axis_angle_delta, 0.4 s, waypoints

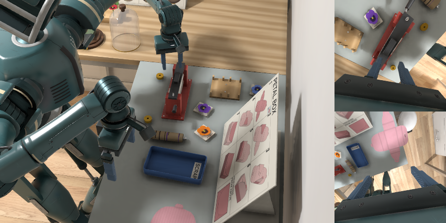R 408 -274 367, 0 0 -100, 0 -100 0, 110. L 340 320 138, 1 0 -100, -89 -45 -1, 45. Base. Camera 765 -936 1305, -23 65 -73, 95 31 -3

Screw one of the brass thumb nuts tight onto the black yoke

right position: 0.0 0.0 0.0
left position: -5.4 5.0 -3.5; rotation: -0.01 0.01 1.00 42.4
base: 0.0 0.0 0.0
